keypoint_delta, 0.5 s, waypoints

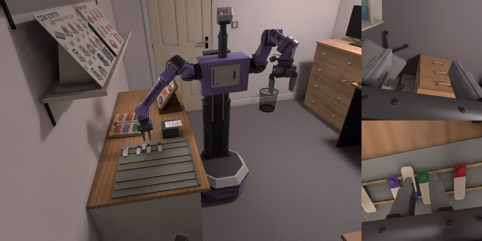R -279 816 1191, 0 100 0, 99 0 12, 26. L 461 473 1043, 0 100 0, 99 0 13, 94. Base. Camera 884, -4 51 86, 100 8 0

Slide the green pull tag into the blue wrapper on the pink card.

R502534500504500500495500499 L499500500 B500500500
